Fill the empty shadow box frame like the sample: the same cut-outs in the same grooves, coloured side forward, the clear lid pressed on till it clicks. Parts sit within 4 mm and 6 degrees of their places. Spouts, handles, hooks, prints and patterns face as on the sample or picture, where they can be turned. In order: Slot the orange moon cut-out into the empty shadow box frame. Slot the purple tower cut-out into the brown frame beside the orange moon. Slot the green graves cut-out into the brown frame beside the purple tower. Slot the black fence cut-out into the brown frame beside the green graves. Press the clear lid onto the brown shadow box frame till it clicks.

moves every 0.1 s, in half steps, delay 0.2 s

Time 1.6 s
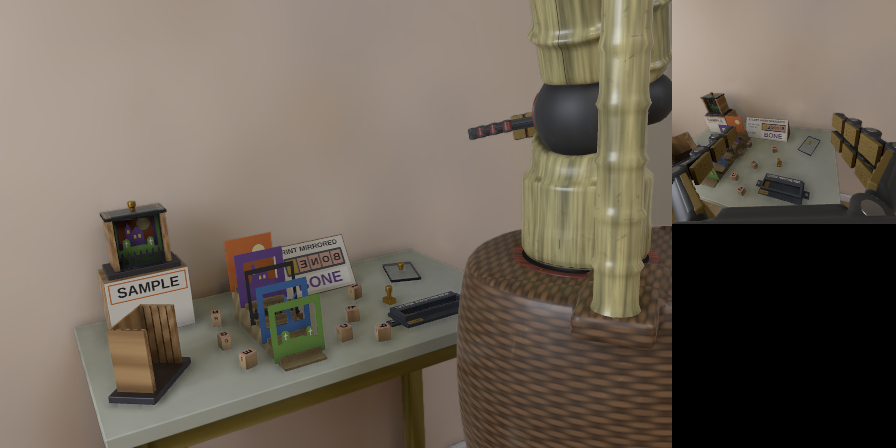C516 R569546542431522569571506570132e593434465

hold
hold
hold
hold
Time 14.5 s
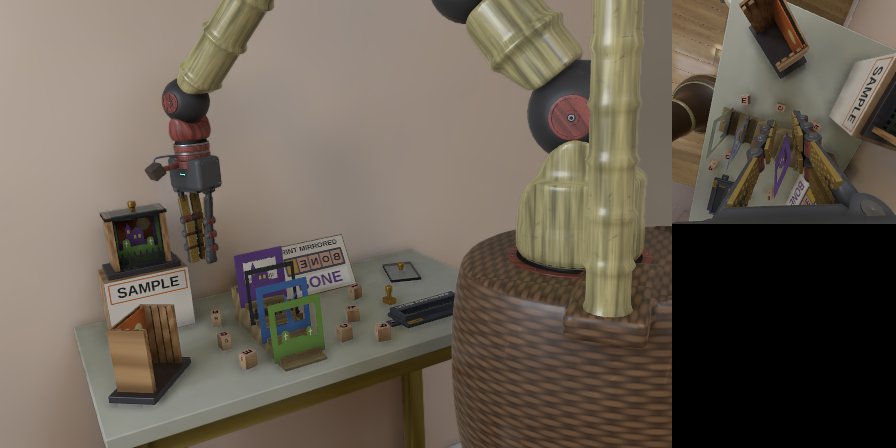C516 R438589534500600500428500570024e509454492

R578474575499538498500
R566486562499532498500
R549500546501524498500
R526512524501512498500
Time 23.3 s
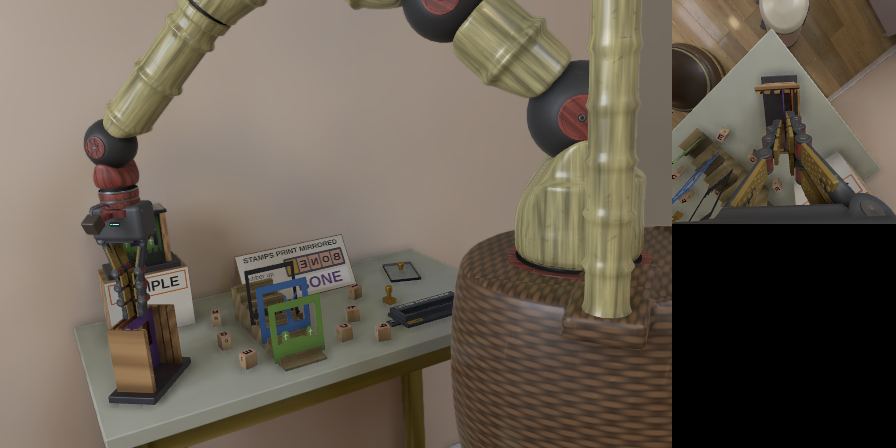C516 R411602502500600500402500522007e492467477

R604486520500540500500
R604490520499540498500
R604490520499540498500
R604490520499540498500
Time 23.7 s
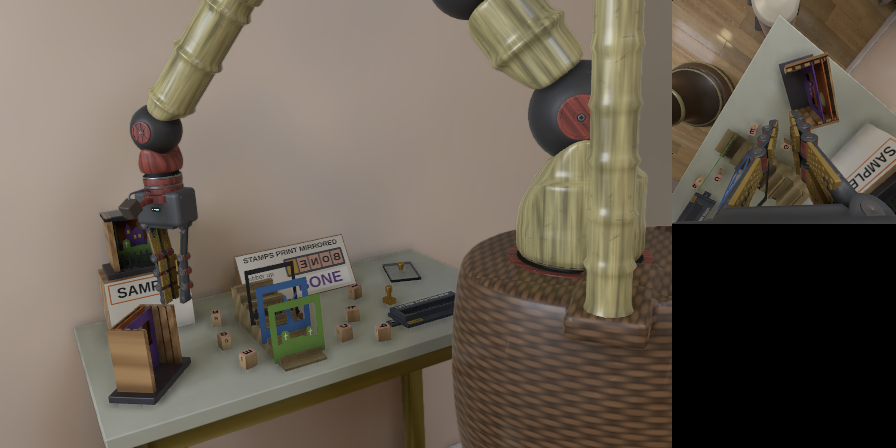C516 R431599505499600500412499547025e503456479

R606490519499540498500
R606488519499538498500
R604488520499538498500
R604490522499540498500
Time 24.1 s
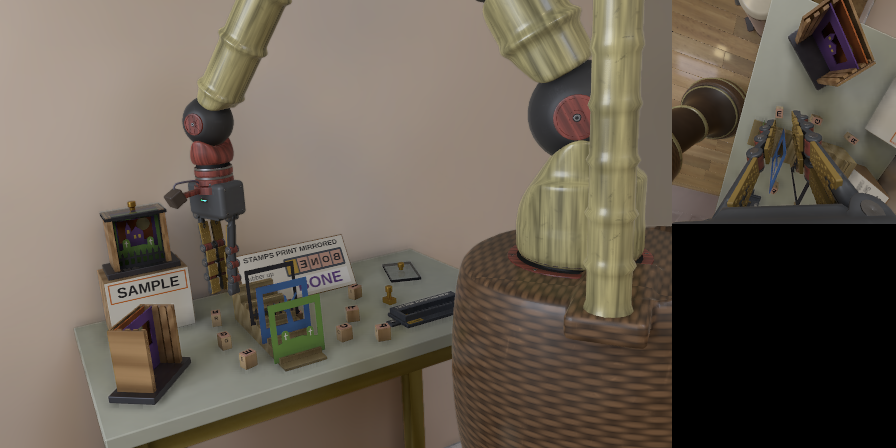C516 R452598509499600500428500569024e514448481

R602492520499538498500
R586500515499532498500
R564508511499524498500
R533518507
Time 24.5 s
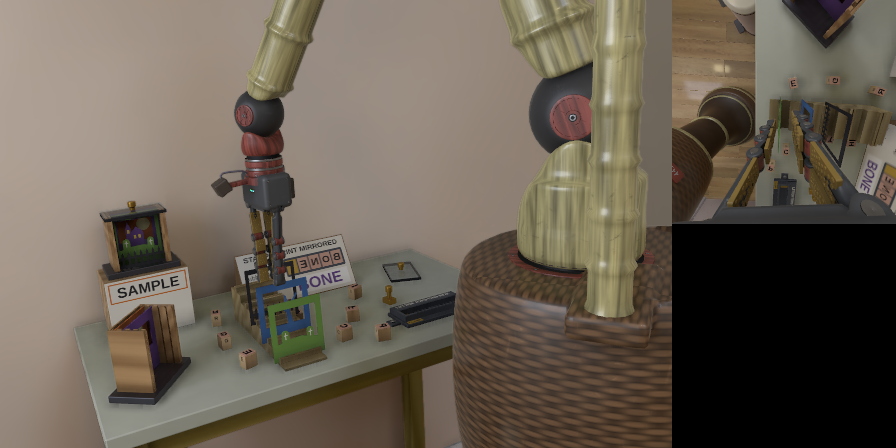C516 R472597513499600500448500586024e525442483

R511522503501504498500
R501514502
R502504499
hold
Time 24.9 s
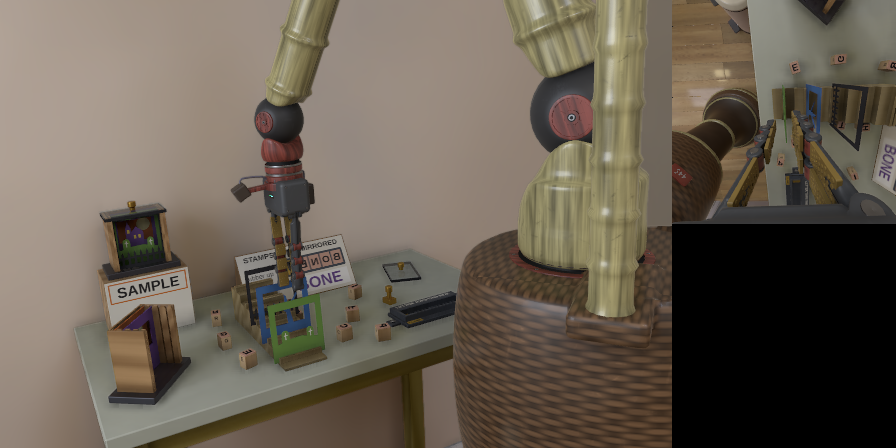C516 R476601514501600500454500589024e524443484

hold
hold
hold
hold
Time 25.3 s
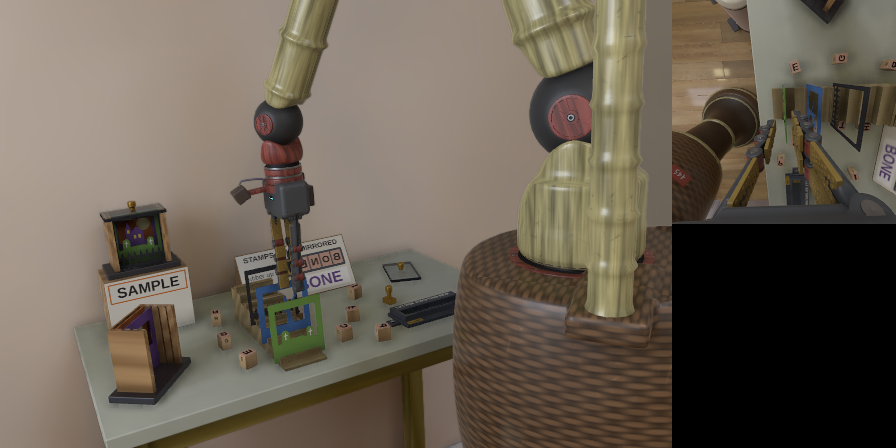C516 R476601514501600500453500588024e524443484

R500498500
hold
hold
R502498499
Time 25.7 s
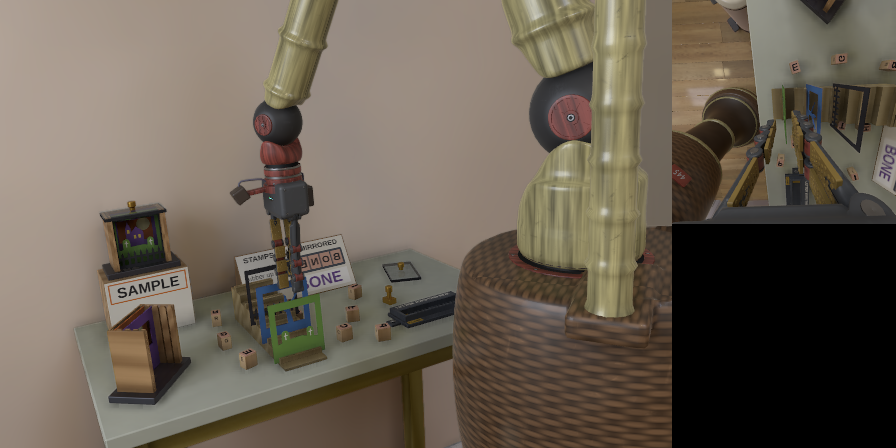C516 R475601514501600500453500588024e524443484

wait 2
R502512499
R501528498501500502476
R503538497
R502532499
R502518499
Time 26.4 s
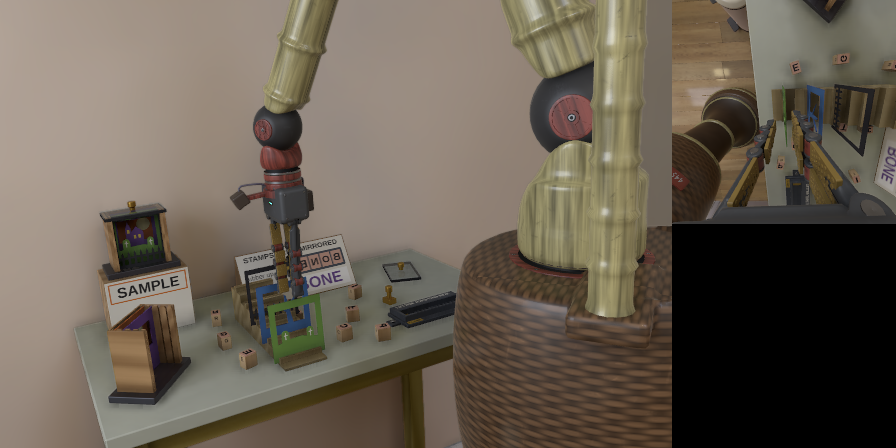C516 R475605513500600500453500588024e521446486

hold
hold
R504496501
hold
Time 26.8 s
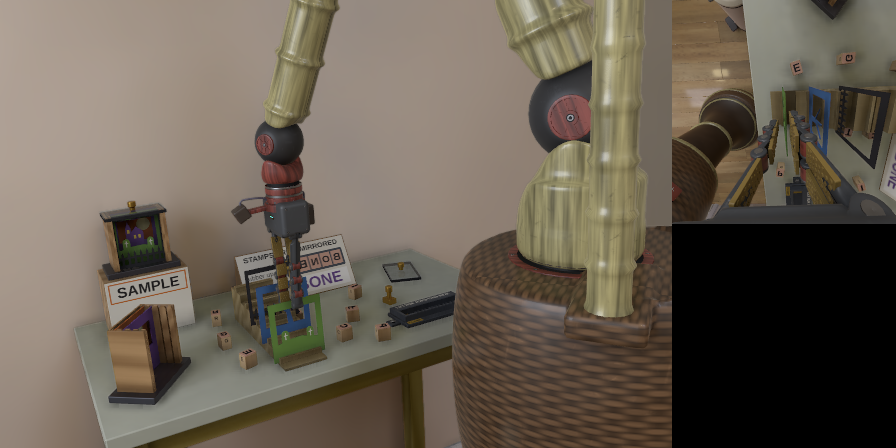C516 R475609513500600500453500588008e520448486

hold
hold
R502478499
R502456499
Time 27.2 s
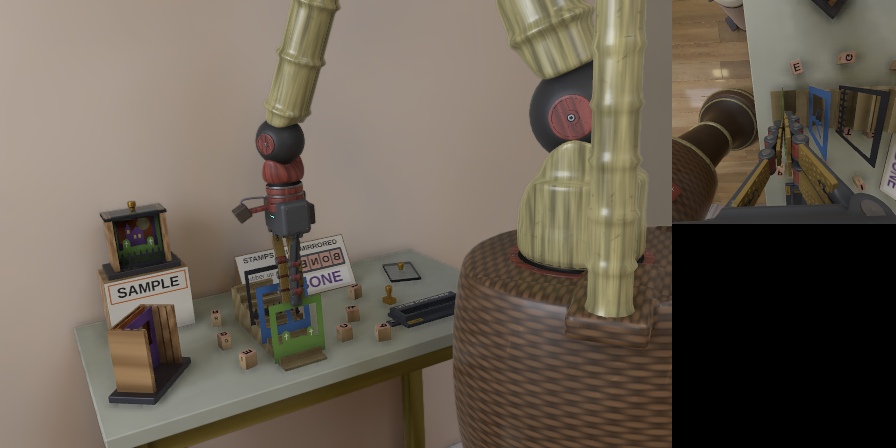C516 R475609513500600500453500588001e520448487

R498426499500498500500
R495408497500496500500
R482394497500492500500
R467394493498486499500
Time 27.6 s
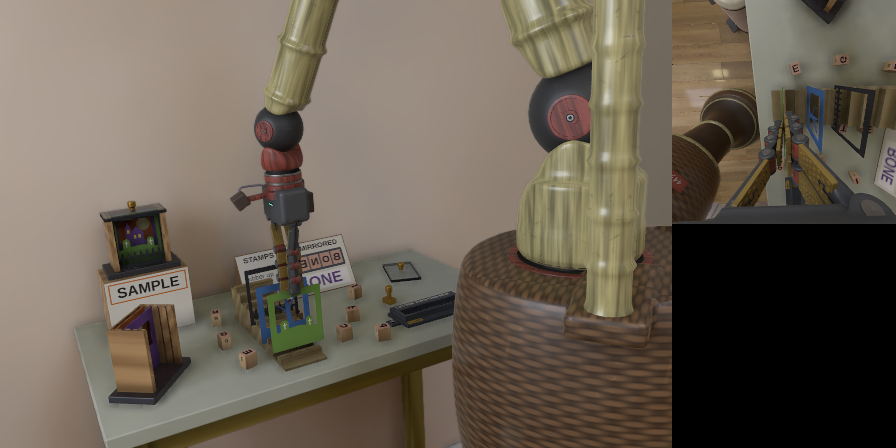C516 R475599513500600501453499588001e527441482

R445406489498478499500
R427422486499470498500
R414444484500464500500
R409462481500462500500
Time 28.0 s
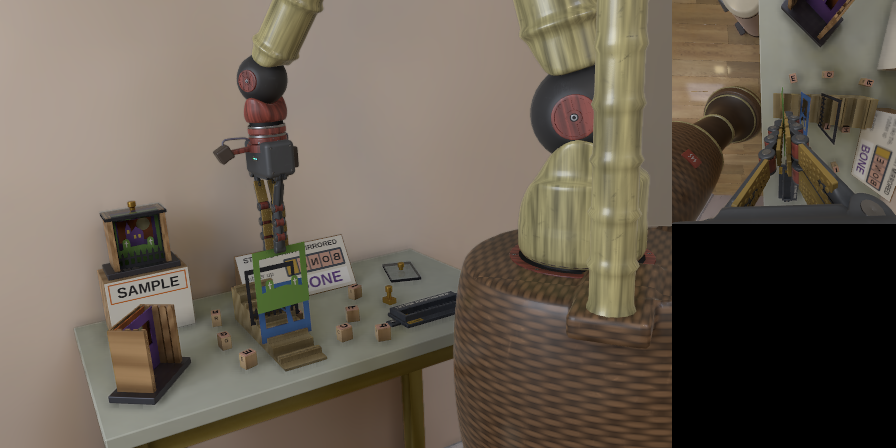C516 R467579511500600500443500582001e531435476

R409480481498462501500
R411488480499462502500
R411492482499462502500
R411494480501462502500
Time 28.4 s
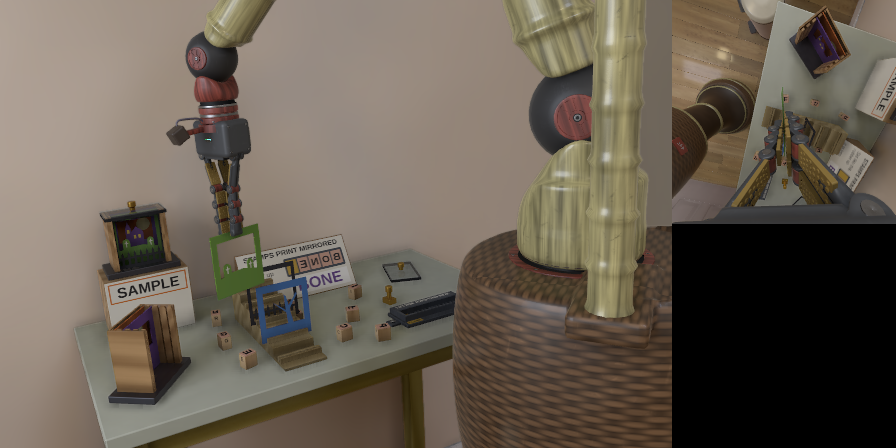C516 R448573508501600500423501564001e522439475

R409494481501462502500
R409494481499462502500
R411494482499462502500
R418496484499464502500
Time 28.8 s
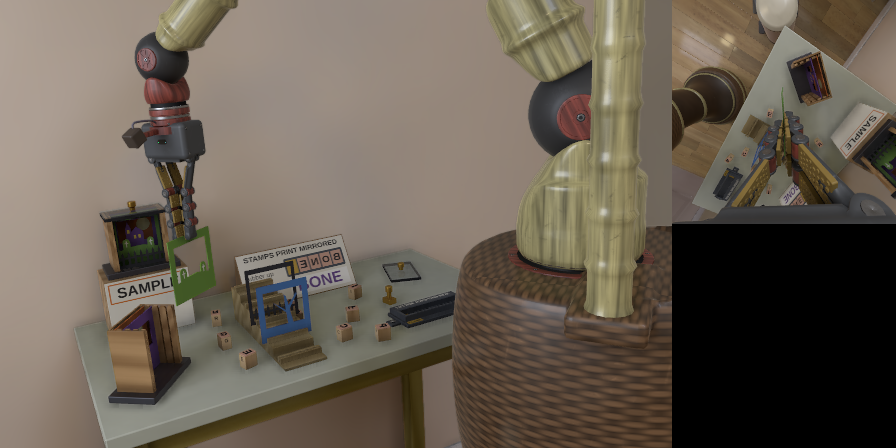C516 R429572503501600500409501542001e510446474

R438504487501472502500
R460512491501482502500
R484518496501492502500
R498516501
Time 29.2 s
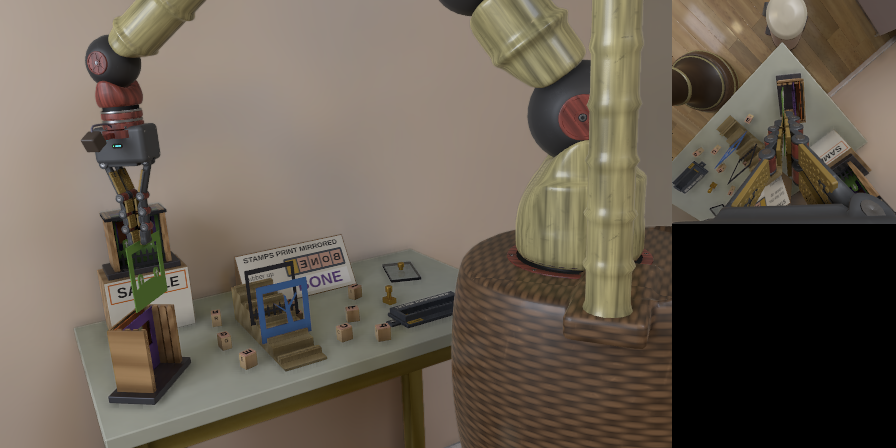C516 R413573500501600500402501520001e501454474

hold
R504502501
hold
hold
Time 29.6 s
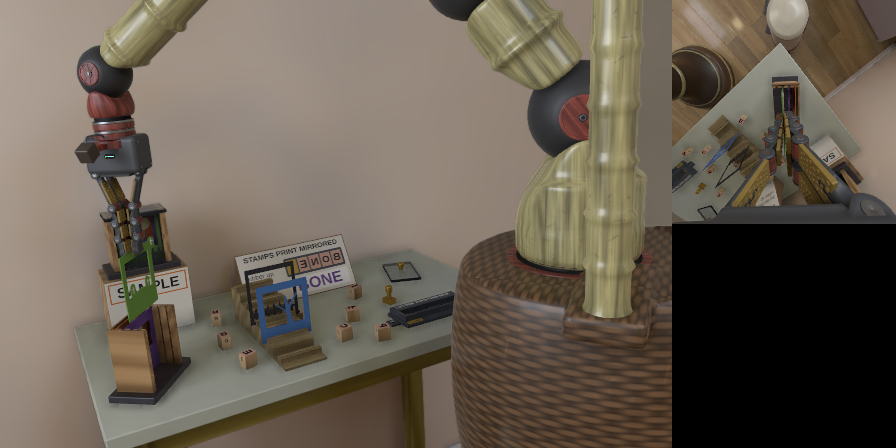C516 R412576500500600500402500518001e501455474

R502504501
R502510501
R504514501
R502514499
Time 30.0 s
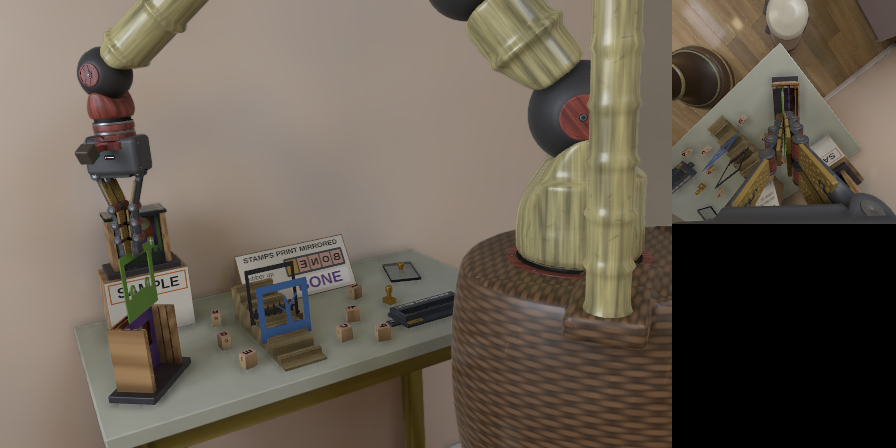C516 R412577500500600500402500518001e500456474

R504520499
R504526501
R502542501
R502558501
